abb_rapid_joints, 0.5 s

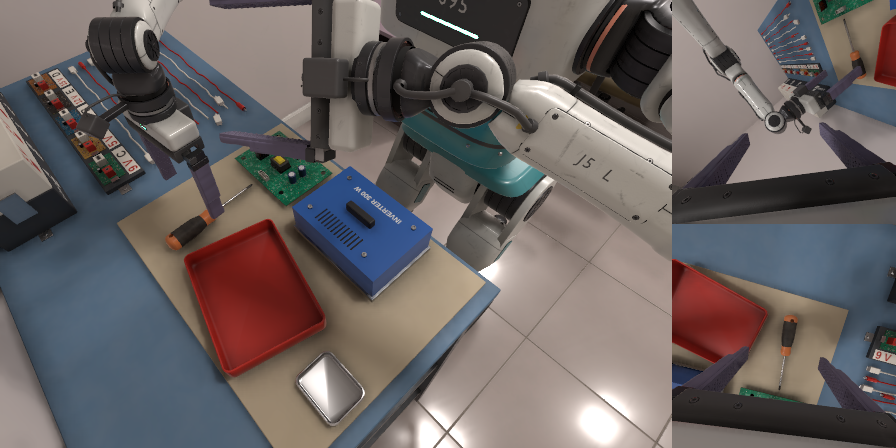R joints 94 38 -90 87 90 -90 41, 534 -205 112, 6 0 -100, 12 -99 0, 128. L joints 90 46 -74 123 72 -27 -96, 458 -65 368, 39 -90 -19, 43 36 -83, 128. Torso joints 318. Base. Camera 615 302 614, -35 -45 -82, -74 67 -5
T_ROB_R: MoveAbsJ [93.7,38.2,-90.4,86.8,90.4,-89.6,41.4], vmax, fine, tool0;
T_ROB_R: g_MoveTo 128.0;
T_ROB_L: MoveAbsJ [89.7,45.7,-74.1,123.3,72.1,-26.9,-96.1], vmax, fine, tool0;
T_ROB_L: g_MoveTo 128.0;
Set_torso [318.1];
Set_base [0.0,0.0,0.0];

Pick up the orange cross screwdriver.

T_ROB_R: MoveAbsJ [93.2,38.3,-89.9,86.8,90.0,-89.9,41.4], vmax, fine, tool0;
T_ROB_L: MoveAbsJ [89.7,47.1,-67.7,117.2,100.6,-55.7,-107.5], vmax, fine, tool0;
Set_torso [319.0];
Set_base [-0.2,0.0,0.0];
